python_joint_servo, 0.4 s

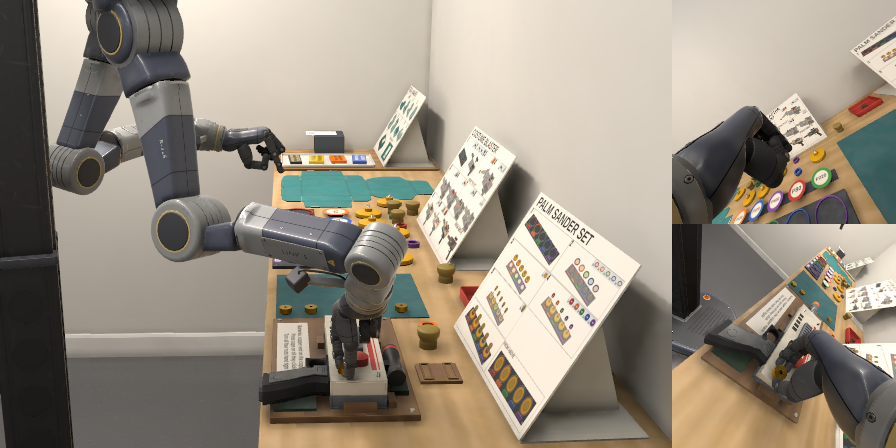R joints 61 26 -17 62 37 -110 -124, 343 -417 66, 0 0 -100, 14 99 0, 16, tips 15 30 124, 24 62 125, 6 60 125, -10 43 56, -22 42 51. L joints 26 -20 16 112 78 -58 -79, 410 274 220, 62 -16 -76, -74 20 -65, 0, tips 21 -44 80, 17 -48 125, 6 -44 74, -10 -40 66, -22 -39 59. Torso joints 796. Base. Camera -35 -1524 614, 30 92 -27, 95 -30 1
right.servo_j([1.065, 0.459, -0.289, 1.084, 0.651, -1.913, -2.157])
right.gripper.move(0.016)
right.move_thumb(0.015, 0.030, 0.124)
right.move_index(0.024, 0.062, 0.125)
right.move_middle(0.006, 0.060, 0.125)
right.move_ring(-0.010, 0.043, 0.056)
right.move_little(-0.022, 0.042, 0.051)
left.servo_j([0.454, -0.352, 0.282, 1.961, 1.370, -1.006, -1.370])
left.gripper.move(0.000)
left.move_thumb(0.021, -0.044, 0.080)
left.move_index(0.017, -0.048, 0.125)
left.move_middle(0.006, -0.044, 0.074)
left.move_ring(-0.010, -0.040, 0.066)
left.move_little(-0.022, -0.039, 0.059)
torso.move(0.796)
base.move(0.000, 0.000, 0.000)

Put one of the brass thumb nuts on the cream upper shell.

right.servo_j([1.089, 0.141, -0.085, 1.457, 0.654, -1.558, -1.503])
right.gripper.move(0.002)
right.move_thumb(0.017, 0.035, 0.123)
right.move_index(0.023, 0.059, 0.124)
right.move_middle(0.006, 0.059, 0.125)
right.move_ring(-0.010, 0.042, 0.057)
right.move_little(-0.021, 0.041, 0.052)
left.servo_j([0.454, -0.351, 0.282, 1.960, 1.368, -1.006, -1.369])
left.move_thumb(0.021, -0.044, 0.081)
left.move_index(0.017, -0.048, 0.124)
left.move_middle(0.006, -0.044, 0.075)
left.move_little(-0.022, -0.039, 0.060)
